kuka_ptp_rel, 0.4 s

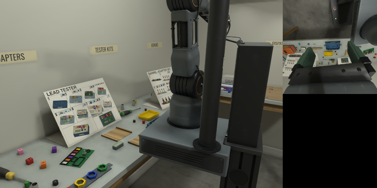R joints 103 -17 125 0 73 -103, 0 -266 404, 0 0 -100, 0 100 0, 94. Torso joints 584. Base. Camera -161 809 540, 45 -85 -28, -88 -47 -1

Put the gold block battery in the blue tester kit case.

PTP_REL {A1 0.21, A2 0.06, A3 -0.04, A4 0.05, A5 0.00, A6 -0.23}
SET_base({forward 92.9, left 2.2, turn_left 2.91})
